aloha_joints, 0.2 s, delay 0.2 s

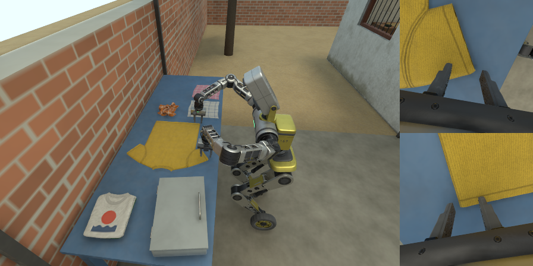R joints 115 39 -121 90 -72 75 -46, 502 -220 39, 5 0 -100, 100 0 5, 42. L joints 117 38 -115 113 104 -74 -21, 407 137 40, 5 0 -100, -100 1 -5, 50. Torso joints 240. Base. Camera 327 1060 1013, 10 -76 -65, -99 -11 -1
[2.035, 0.656, -2.007, 1.964, 1.811, -1.293, -0.374, 0.45, 2.010, 0.688, -2.103, 1.570, -1.265, 1.306, -0.809, 0.38, 0.240, 0.000, 0.000, 0.000]

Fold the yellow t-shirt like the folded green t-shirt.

[2.034, 0.648, -2.038, 1.966, 1.801, -1.261, -0.369, 0.45, 1.992, 0.688, -2.109, 1.573, -1.278, 1.287, -0.806, 0.38, 0.240, 0.000, 0.000, 0.000]
